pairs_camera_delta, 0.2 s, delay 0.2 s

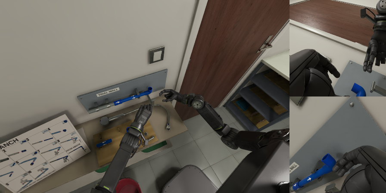R 106 5 785, -95 31 -9, -30 -74 60, 36, tips 13 15 104, 20 64 105, 5 63 105, -8 33 55, -18 33 50. L 13 66 696, 9 -37 92, -54 76 36, 23, tips 13 -15 104, 12 -64 105, 6 -36 62, -9 -33 56, -18 -33 50. Base. Camera 826, -2 -59 -81

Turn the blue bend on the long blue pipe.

R: position x=-32 y=-25 z=+24 rotation rx=-23.1 ry=+10.0 rz=+0.1 grip=+1 thumb thumb_x=+0 thumb_y=+0 thumb_z=+0 index index_x=+0 index_y=+0 index_z=+0 middle middle_x=+0 middle_y=+0 middle_z=+0 ring ring_x=+0 ring_y=+1 ring_z=+0 little little_x=+0 little_y=-1 little_z=+0 | L: position x=-10 y=+62 z=-4 rotation rx=+0.4 ry=+13.1 rz=-14.7 grip=-1 thumb thumb_x=+0 thumb_y=+0 thumb_z=+0 index index_x=+0 index_y=+0 index_z=+0 middle middle_x=+0 middle_y=+0 middle_z=-1 ring ring_x=+0 ring_y=+0 ring_z=+0 little little_x=+0 little_y=+0 little_z=+0
